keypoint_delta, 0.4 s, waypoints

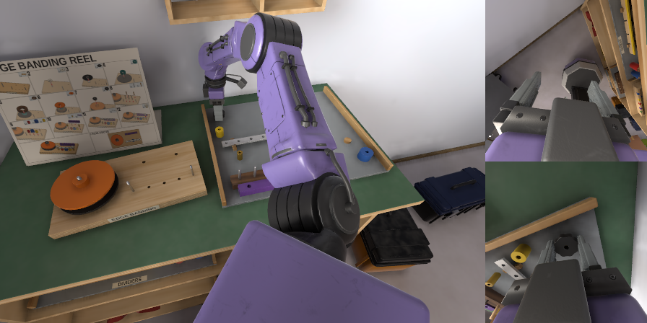R -87 551 683, 0 100 0, -4 0 100, 44. L -464 433 -144, 0 100 0, 47 0 88, 94. Base. Head -62 51. Camera 1384, 0 77 63, 100 0 0

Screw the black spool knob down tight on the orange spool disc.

R485459478508500512490500490 L500500500 B500500500
